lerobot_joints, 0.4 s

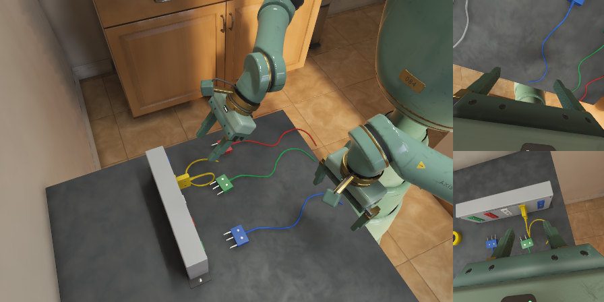R joints 45 21 -59 84 41 -87 84, 571 -140 159, 58 -6 -81, -10 -99 1, 60. L joints 39 23 -58 98 87 -124 100, 397 109 137, 0 0 -100, 0 -100 0, 110. Torso joints 512. Camera 756 243 749, -30 -48 -82, -87 50 2
{"right_j1.pos": 44.6, "right_j2.pos": 21.3, "right_j3.pos": -59.3, "right_j4.pos": 83.9, "right_j5.pos": 41.4, "right_j6.pos": -86.9, "right_j7.pos": 84.4, "right_grip.pos": 54, "left_j1.pos": 39.4, "left_j2.pos": 22.8, "left_j3.pos": -58.0, "left_j4.pos": 98.1, "left_j5.pos": 87.0, "left_j6.pos": -123.9, "left_j7.pos": 100.4, "left_grip.pos": 100, "t1.pos": 511.7}

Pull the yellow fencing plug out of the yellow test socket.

{"right_j1.pos": 45.3, "right_j2.pos": 21.6, "right_j3.pos": -57.9, "right_j4.pos": 86.4, "right_j5.pos": 43.3, "right_j6.pos": -90.5, "right_j7.pos": 85.1, "right_grip.pos": 54, "left_j1.pos": 42.9, "left_j2.pos": 24.7, "left_j3.pos": -62.7, "left_j4.pos": 98.4, "left_j5.pos": 88.0, "left_j6.pos": -119.8, "left_j7.pos": 100.8, "left_grip.pos": 100, "t1.pos": 494.3}
